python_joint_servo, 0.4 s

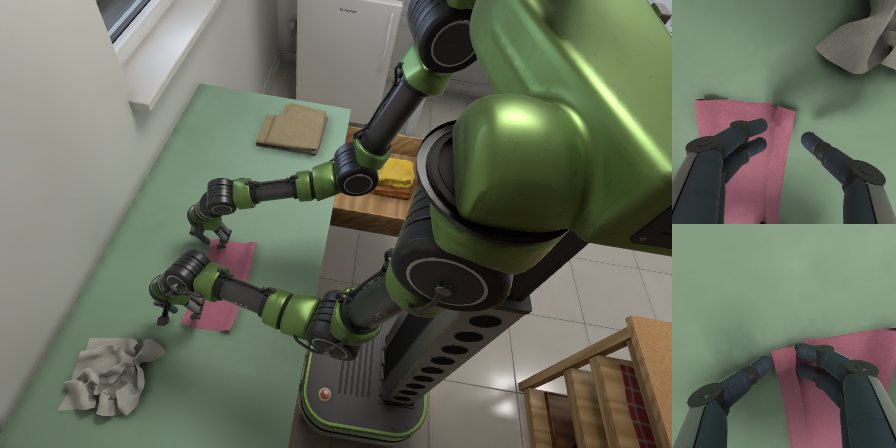R joints -13 11 68 -11 -44 -161, 568 -123 159, -6 1 -100, -100 1 6, 25, tips 0 -21 144, 12 22 145, -12 21 146. L joints -15 9 77 -13 -50 -159, 564 113 193, -5 0 -100, 100 3 -5, 36, tips 0 27 145, 12 -26 147, -12 -26 147. Torso joints 744. Base. Camera 214 471 1190, 0 -58 -82, -99 -14 9
right.servo_j([-0.224, 0.193, 1.191, -0.197, -0.763, -2.807])
right.gripper.move(0.025)
right.move_thumb(0.000, -0.021, 0.144)
right.move_index(0.012, 0.022, 0.145)
right.move_middle(-0.012, 0.021, 0.146)
left.servo_j([-0.254, 0.161, 1.335, -0.221, -0.877, -2.770])
left.gripper.move(0.036)
left.move_thumb(0.000, 0.027, 0.145)
left.move_index(0.012, -0.026, 0.147)
left.move_middle(-0.012, -0.026, 0.147)
torso.move(0.744)
base.move(0.000, 0.000, 0.000)

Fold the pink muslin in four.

right.servo_j([-0.221, 0.210, 1.167, -0.195, -0.758, -2.810])
right.gripper.move(0.004)
right.move_thumb(0.000, -0.010, 0.141)
right.move_index(0.012, 0.012, 0.143)
right.move_middle(-0.012, 0.011, 0.144)
left.servo_j([-0.254, 0.161, 1.336, -0.221, -0.877, -2.770])
left.move_thumb(0.000, 0.028, 0.145)
